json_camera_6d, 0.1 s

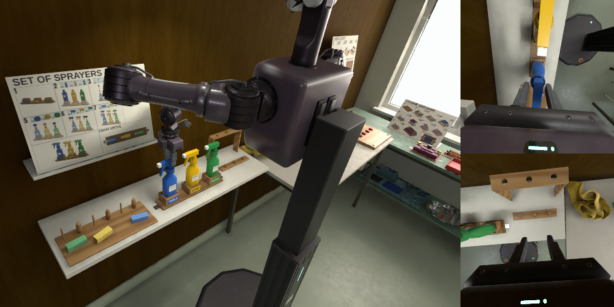R 105 -127 1424, -26 74 62, 71 -30 64, 40. L -247 30 1143, -12 84 54, 70 46 -55, 33. Base. Camera 1691, 13 -84 -53
{"right": {"position": [0.105, -0.127, 1.424], "rotation": [-0.656, -0.607, 0.449, 0.710, -0.295, 0.639], "gripper": 0.040}, "left": {"position": [-0.247, 0.030, 1.143], "rotation": [0.708, -0.306, 0.636, 0.695, 0.457, -0.555], "gripper": 0.033}, "base": [0.000, 0.000, 0.000]}

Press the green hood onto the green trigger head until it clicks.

{"right": {"position": [0.105, -0.127, 1.423], "rotation": [-0.656, -0.607, 0.449, 0.710, -0.294, 0.640], "gripper": 0.040}, "left": {"position": [-0.247, 0.019, 1.135], "rotation": [0.708, -0.306, 0.636, 0.695, 0.459, -0.553], "gripper": 0.033}, "base": [0.000, 0.000, 0.000]}
